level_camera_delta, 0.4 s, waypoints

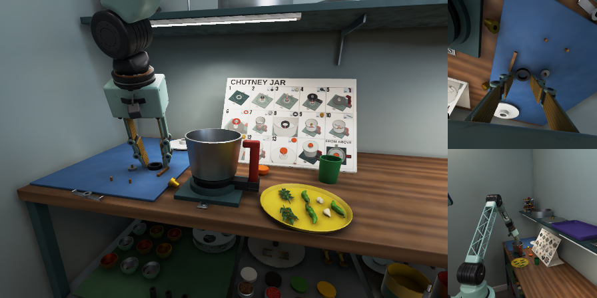R -203 228 618, -1 92 38, -100 0 -2, 53. Camera 266, 0 30 95, 100 -1 0

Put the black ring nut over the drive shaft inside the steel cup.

R500502497456469493500
